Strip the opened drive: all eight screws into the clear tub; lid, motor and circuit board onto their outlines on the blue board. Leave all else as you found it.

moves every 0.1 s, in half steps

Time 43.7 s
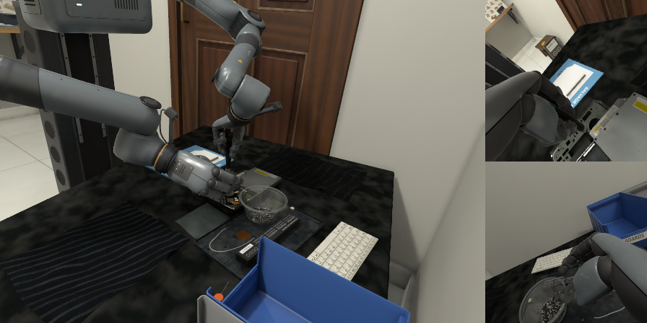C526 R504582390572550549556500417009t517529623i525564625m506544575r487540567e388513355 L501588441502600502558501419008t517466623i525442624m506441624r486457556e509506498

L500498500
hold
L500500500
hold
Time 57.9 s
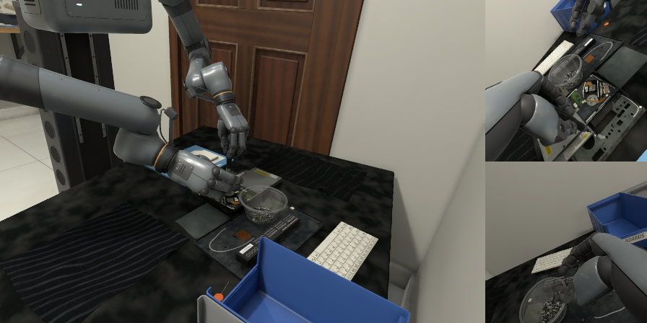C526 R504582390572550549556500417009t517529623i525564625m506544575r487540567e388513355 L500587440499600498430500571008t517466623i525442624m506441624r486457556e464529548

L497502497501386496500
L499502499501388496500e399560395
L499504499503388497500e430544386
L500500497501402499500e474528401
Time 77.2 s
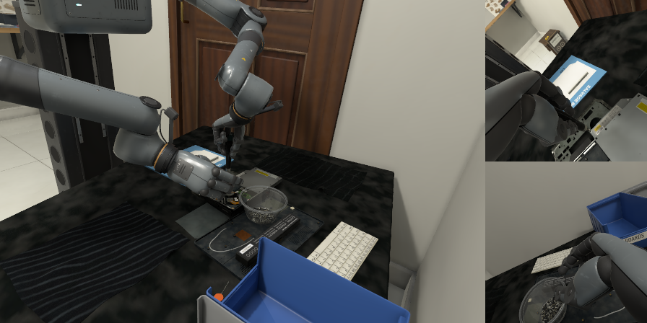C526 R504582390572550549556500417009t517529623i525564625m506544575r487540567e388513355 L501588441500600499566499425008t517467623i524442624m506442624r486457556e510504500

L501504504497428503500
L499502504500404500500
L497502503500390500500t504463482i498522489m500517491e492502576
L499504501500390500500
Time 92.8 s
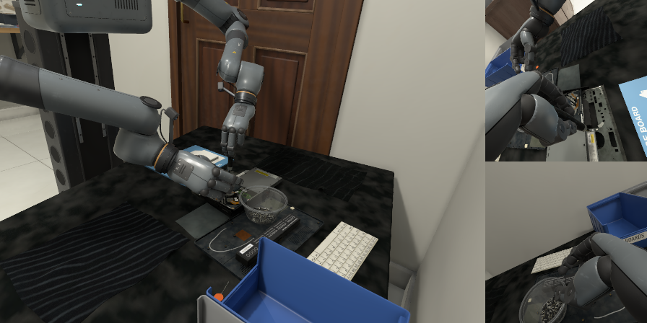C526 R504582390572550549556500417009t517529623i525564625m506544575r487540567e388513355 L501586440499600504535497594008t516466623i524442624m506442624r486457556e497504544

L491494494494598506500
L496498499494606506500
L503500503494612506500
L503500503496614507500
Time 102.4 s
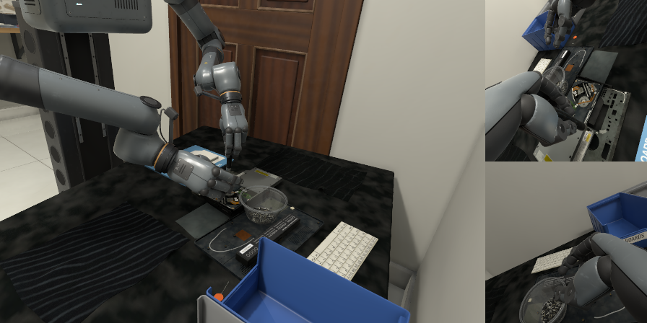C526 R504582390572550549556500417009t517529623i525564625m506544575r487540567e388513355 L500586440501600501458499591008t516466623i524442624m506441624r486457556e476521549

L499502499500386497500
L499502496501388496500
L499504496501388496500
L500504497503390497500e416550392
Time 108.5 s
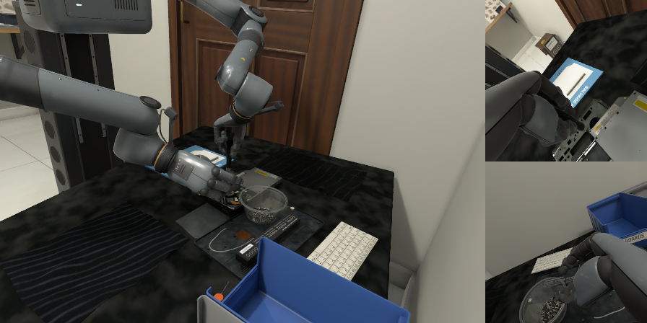C526 R504582390572550549556500417009t517529623i525564625m506544575r487540567e388513355 L501587441499600499558499419008t517466623i525442624m506441624r486457556e511504500

L499504501500480500500
L499504501500456500500
L499504501500426500500e499502541
L499502501500400500500
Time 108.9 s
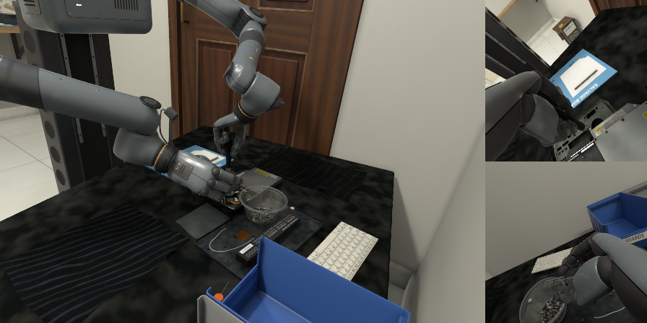C526 R504582390572550549556500417009t517529623i525564625m506544575r487540567e388513355 L501587441500600499581499441008t517466623i525442624m506441624r486457556e511504504

L499502501500388500500
L499502501499384499500
L497502500499386499500e482492595
L496502499500386500500
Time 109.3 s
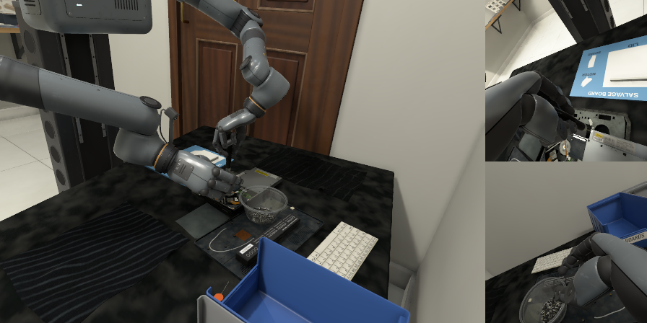C526 R504582390572550549557500418009t517529623i525564625m506544575r487540567e388513355 L500587441501600499598499521008t517466623i525442624m506441624r486457556e508504523

L497502497500388500500
L496500496499390499500
L497500497499398499500
L497500497499406499500
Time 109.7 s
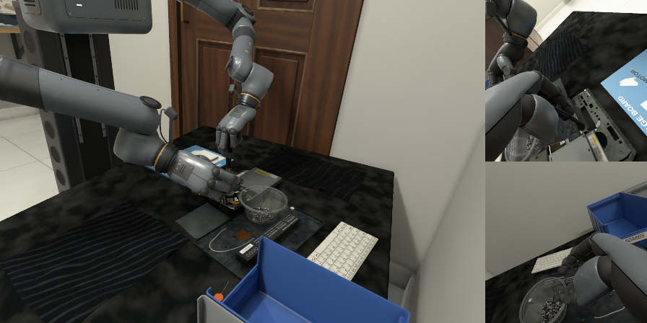C526 R504582390572550549557500418009t517529623i525564625m506544575r487540567e388513355 L500587440502600501552498585008t517466623i525442624m506441624r486457556e502501539

L501500499499408499500e433544557
L506502503497408497500
L504502504497400497500
L500502503499392499500
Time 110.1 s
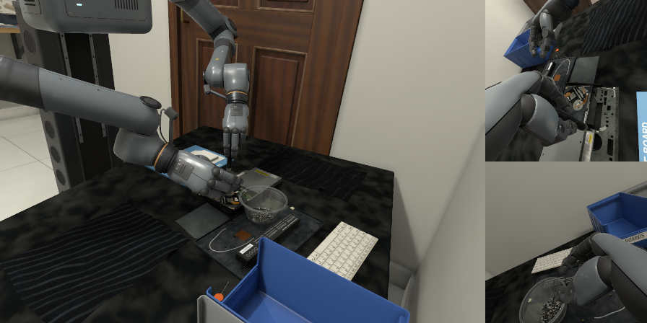C526 R504582390572550549556500417009t517529623i525564625m506544575r487540567e388513355 L500586440500600501484499599008t517466623i525442624m506441624r486457556e484515549

L499502501500386497500
L499502499501384496500
L497502497501390496500
L497502497501394496500
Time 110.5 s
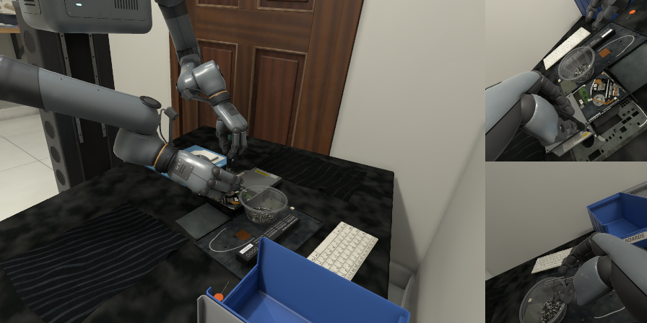C526 R504582390572550549556500417009t517529623i525564625m506544575r487540567e388513355 L501586440499600501416499555008t517466623i525442624m506441624r486457556e454537540

L499502499501398499500
L500502500501402499500t505464482e445534399
L500500500501414499500e488520418
L500494500501436499500e521510447
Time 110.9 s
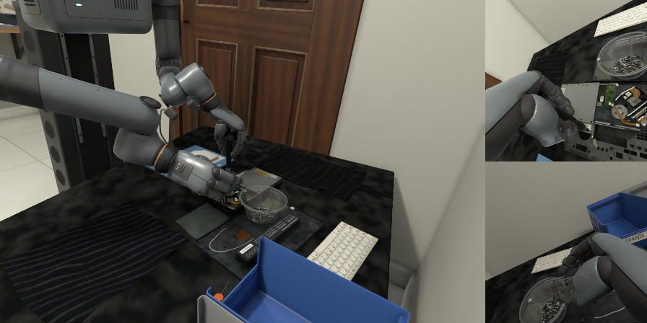C526 R504582390572550549556500417009t517529623i525564625m506544575r487540567e388513355 L501586440499600500400499493008t517466623i525442624m506441624r486457556e442544520

L501486501501462499500e527504470
L500480503501484499500e514500489
L499484501
L499494501
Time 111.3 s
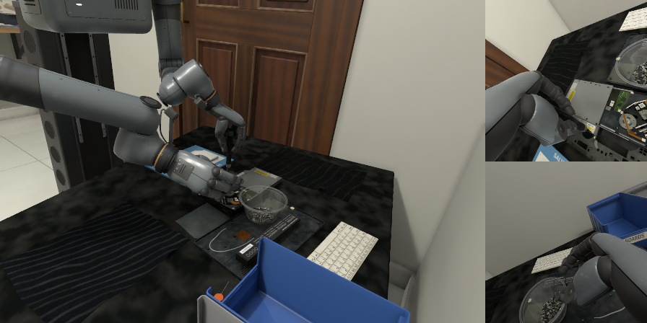C526 R504582390572550549556500417009t517529623i525564625m506544575r487540567e388513355 L501583440500600501405500469008t517466623i525442624m506441624r486457556e446545517

hold
hold
L500500500501508501500
L500500497501548504500
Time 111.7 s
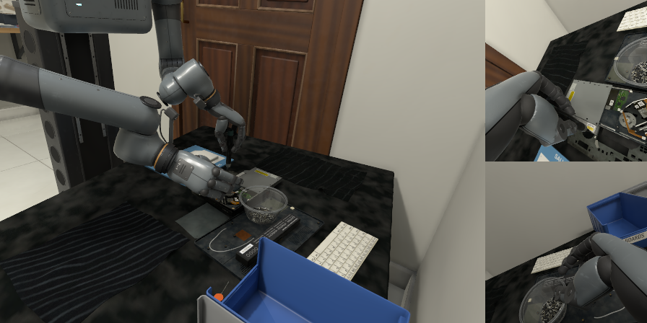C526 R504582390572550549556500417009t517529623i525564625m506544575r487540567e388513355 L501583440499600501403499476008t517466623i525442624m506441624r486457556e446545517

L501500496501590507500
L503500497500610508500e566462604
L503500497499614510500
L504500499497616509500e593432591
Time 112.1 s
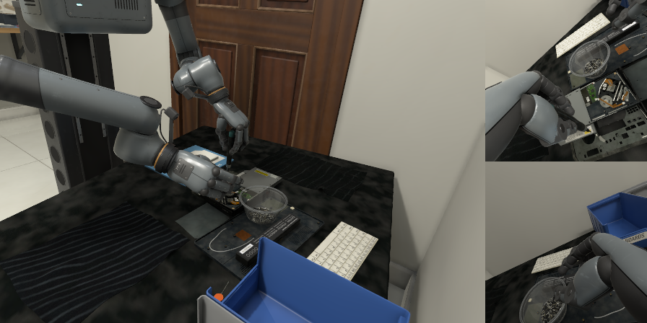C526 R504582390572550549556500417009t517529623i525564625m506544575r487540567e388513355 L501583439496600505416494554008t517466623i525442624m506441624r486457556e459537536

L503500500494614509500
L504500504494614509500
L507498504493614507500
L507498501492606506500
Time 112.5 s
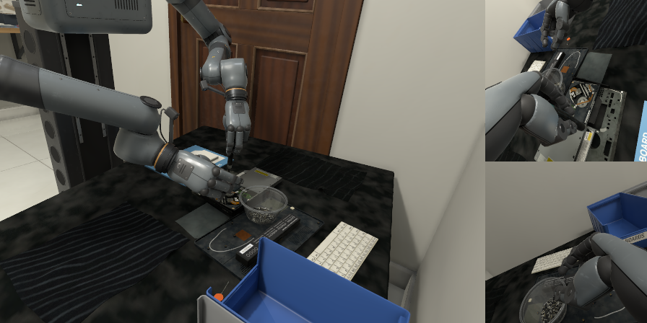C526 R504582390572550549556499417009t517529623i525564625m506544575r487540567e388513355 L501584440497600506485494599008t517466623i525442624m506441624r486457556e482518548

L503498497492598506500
L499498496493594507500
L494496494494594506500
L493496496494600506500
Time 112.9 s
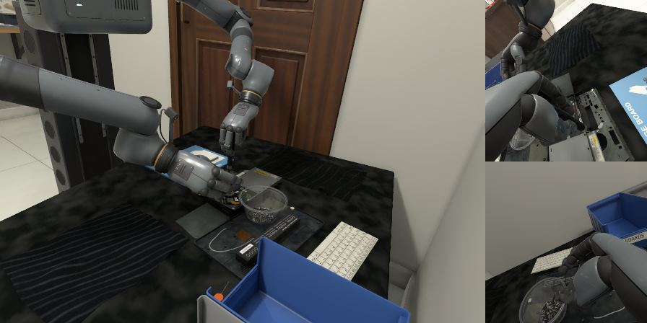C526 R504582390572550549556500417009t517529623i525564625m506544575r487540567e388513355 L501585440497600504554498584008t517466623i525442624m506441624r486457556e500503540

L497500500493608507500
L504502504494612509500
L506502503494614509500
L503502500494616506500
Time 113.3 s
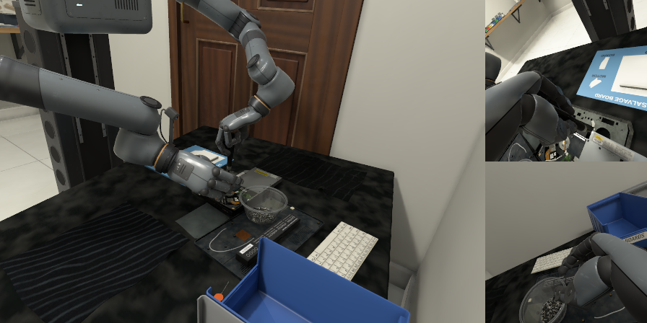C526 R504582390572550549556500417009t517529623i525564625m506544575r487540567e388513355 L502586441496600502599504516008t517466623i525442624m506441624r486457556e507506522

L501500501494614503500
L500500503493614501500
L499502501494614500500e509490428
L496502501496602496500
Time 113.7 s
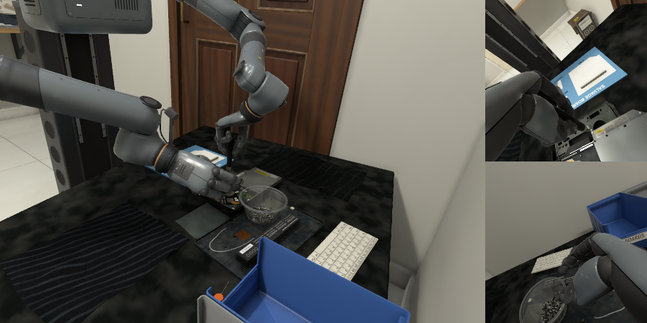C526 R504582390572550549556500417009t517529623i525564625m506544575r487540567e388513355 L502586441497600500578503437008t517466623i525442624m506441624r486457556e509506505

L496502501497572494500
L496504501499540496500
L499504501499516499500
L500502500499504499500
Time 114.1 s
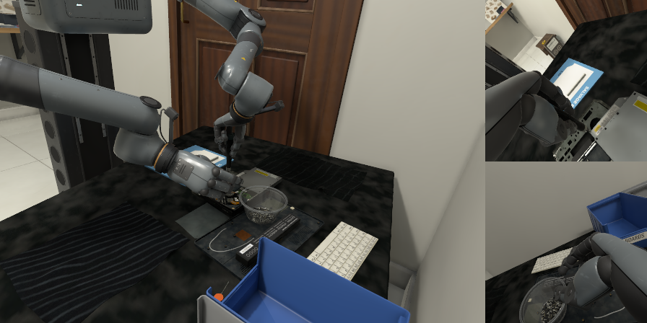C526 R504582390572550549556500417009t517529623i525564625m506544575r487540567e388513355 L501587441499600499558500419008t517466623i525442624m506441624r486457556e510505500

hold
L499500501
hold
hold
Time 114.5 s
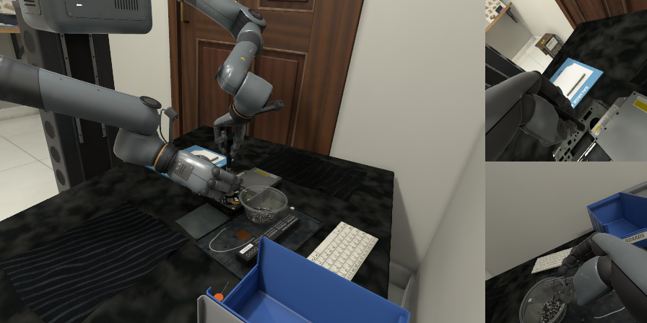C526 R504582390572550549556500417009t517529623i525564625m506544575r487540567e388513355 L501587441499600499558499419008t517466623i525442624m506441624r486457556e510505501

hold
hold
L497498500
hold
hold
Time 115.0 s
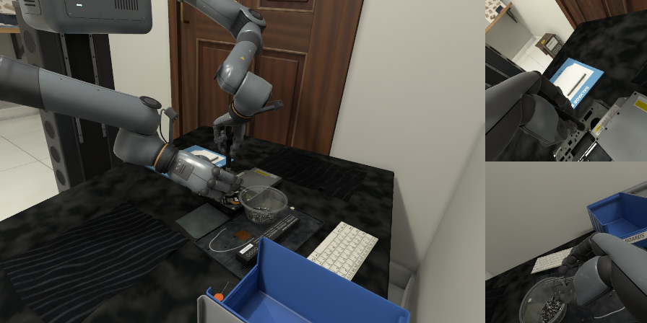C526 R504582390572550549556500417009t517529623i525564625m506544575r487540567e388513355 L501587441499600499558499419008t517466623i525442624m506441624r486457556e510505501

L500502500
hold
hold
hold
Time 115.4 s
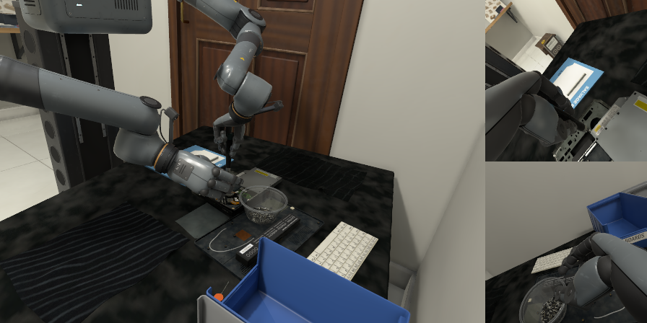C526 R504582390572550549556500417009t517529623i525564625m506544575r487540567e388513355 L501587441499600499558499419008t517466623i525442624m506441624r486457556e510505501

hold
hold
hold
L500502500501480501500
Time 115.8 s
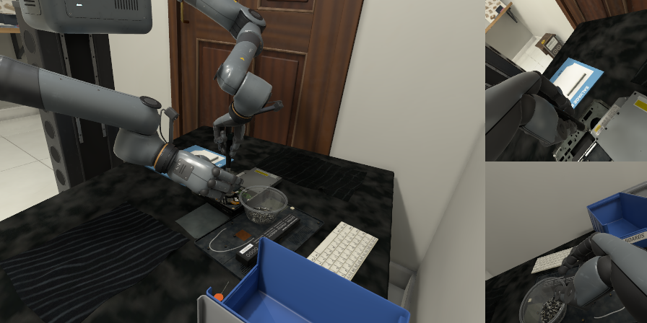C526 R504582390572550549556500417009t517529623i525564625m506544575r487540567e388513355 L501587441499600499560499420008t517466623i525442624m506441624r486457556e510506501

L501502499501458501500
L500502500500438500500
L500502503500422500500
L500502503500416500500
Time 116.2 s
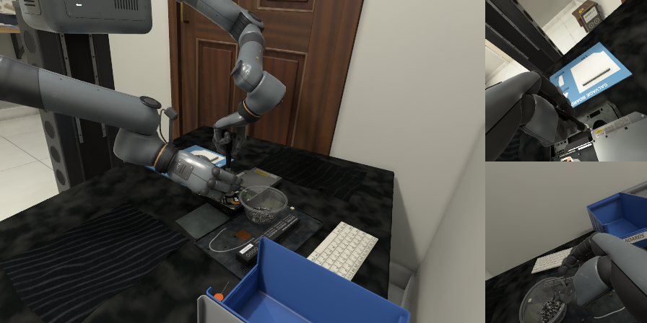C526 R504582390572550549556500417009t517529623i525564625m506544575r487540567e388513355 L501587441499600499591500459008t517466623i525442624m506441624r486457556e509507507

L499502501500416500500
L499502501500420500500e491496564
L500502500500420500500
L500502500499420499500t504464482i498521490m500518490
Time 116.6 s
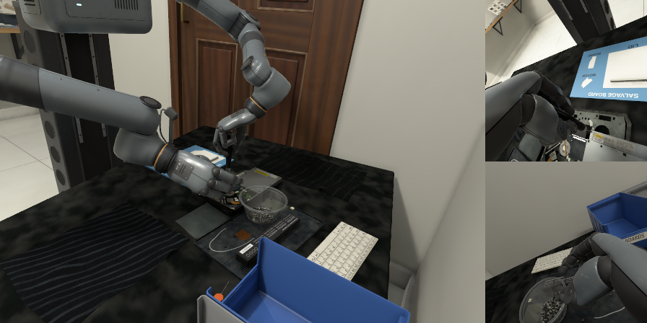C526 R504582390572550549556500417009t517529623i525564625m506544575r487540567e388513355 L500587441500600499598500518008t517466623i525442624m506441624r486457556e507507521

L499502501499422499500
L499502501500424500500
L497502500500426500500
L499502499499424499500
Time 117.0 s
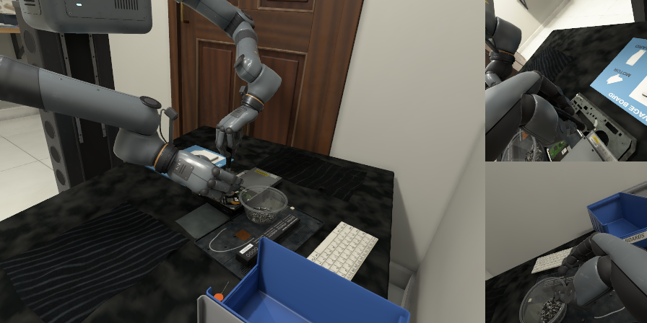C526 R504582390572550549557500417009t517529623i525564625m506544575r487540567e388513355 L500587441500600499573500569008t516466623i525442624m506441624r486457556e502506534

L499502499500426497500
L500502500500430497500
L500502500499432499500
L501502501499434499500
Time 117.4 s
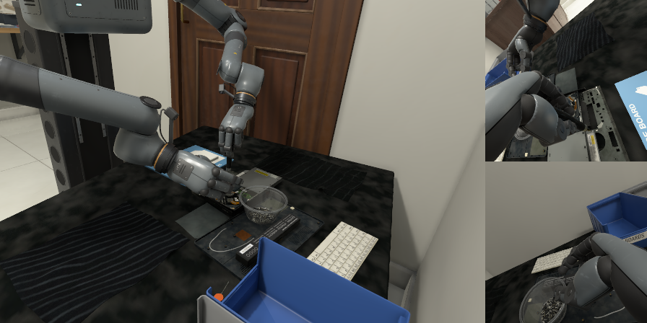C526 R504582390572550549556500417009t517529623i525564625m506544575r487540567e388513355 L500587441501600500529500596008t516466623i525442624m506441624r486457556e496506545

L500502500499432499500
L500502500500428497500e413570526
L500502500500426497500
L500502500500424497500
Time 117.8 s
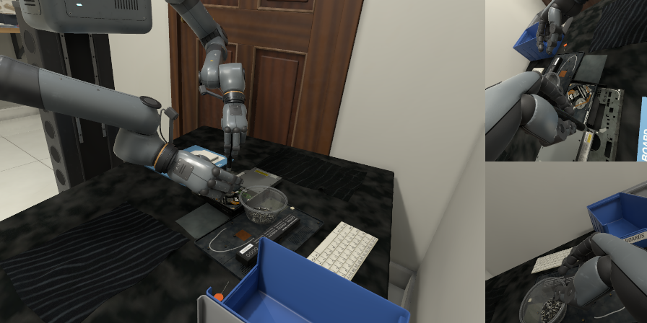C526 R504582390572550549557500417009t517529623i525564625m506544575r487540567e388513355 L500586440501600500475500597008t516466623i525442624m506441624r486457556e479519550

L499502499500424497500
L499502499501424499500
L499500496501422499500
L499500496500424497500
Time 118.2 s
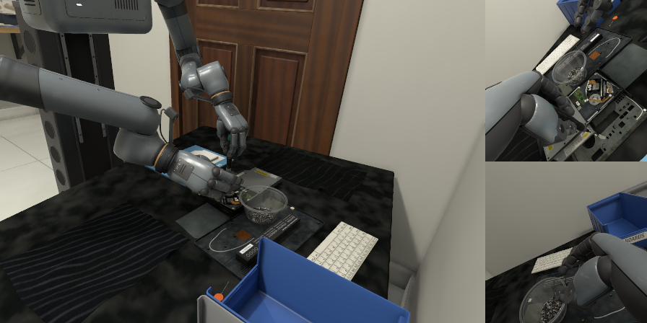C526 R504582390572550549556500417009t517529623i525564625m506544575r487540567e388513355 L501586440500600501426500568008t516466623i525442624m506441624r486457556e456534543

L499500496500424497500
L500500497501424499500
L500500497501424499500
L499500499501424499500e474520427
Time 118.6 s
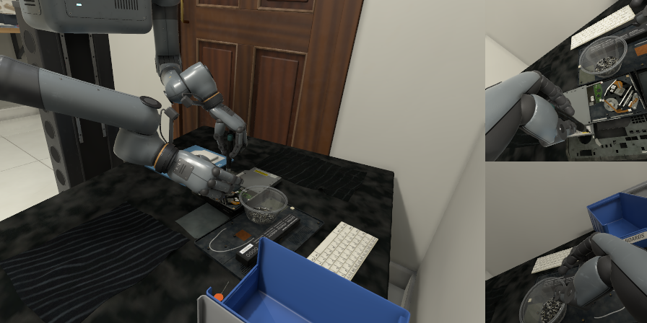C526 R504582390572550549556500417009t517529623i525564625m506544575r487540567e388513355 L501586440500600501402500518008t516466623i525442624m506441624r486457556e440542528

L499500499501424499500e508514438
L501494499501434499500e528512449
L501488499501450499500e532508462
L500482500501472499500e524502479
